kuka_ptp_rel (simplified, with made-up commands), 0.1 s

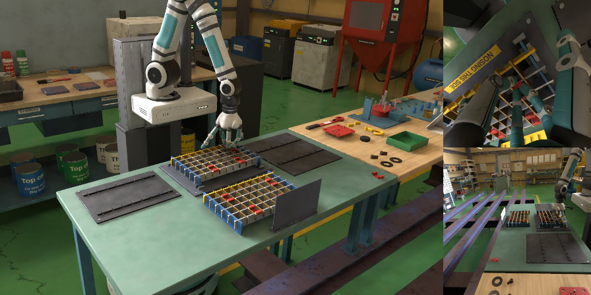R joints -26 12 143 1 26 26, 343 143 58, -1 0 -100, 100 -1 -1, 7, tips 0 -14 148, 98 -32 141, 8 8 147, -6 8 146, -101 -33 139. Torso joints 721. Base. Camera 1483 -752 703, -73 55 -41, 59 81 3

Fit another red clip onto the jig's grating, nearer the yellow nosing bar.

PTP_REL {A1 -0.29, A2 -0.13, A3 0.35, A4 -0.94, A5 -0.75, A6 1.16}
GRIP(0.0)
